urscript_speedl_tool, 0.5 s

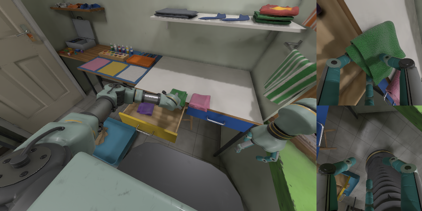R 383 461 163, 0 100 0, -38 0 -93, 72, tips 0 -44 146, 38 22 147, -38 22 147. L 128 574 548, 27 69 67, 27 -72 64, 56, tips 0 36 147, 31 -18 146, -31 -18 147. Base. Head 22 48. Camera 1321, 0 75 67, 100 0 0

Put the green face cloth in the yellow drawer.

speedl(in_tool([0.000, 0.000, 0.000, 0.00, 0.00, 0.00]), a=5) # right
rq_move(126) # right
set_thumb([0.000, 0.000, 0.000]) # right
set_index([0.000, 0.000, 0.000]) # right
set_middle([0.000, 0.000, 0.000]) # right
speedl(in_tool([0.001, 0.014, 0.000, 0.00, 0.00, 0.00]), a=5) # left
rq_move(187) # left
set_thumb([0.000, -0.013, 0.000]) # left
set_index([-0.011, 0.006, 0.000]) # left
set_middle([0.015, 0.009, 0.000]) # left
set_base([0.000, 0.000, 0.000])
set_head([0.00, 0.00])
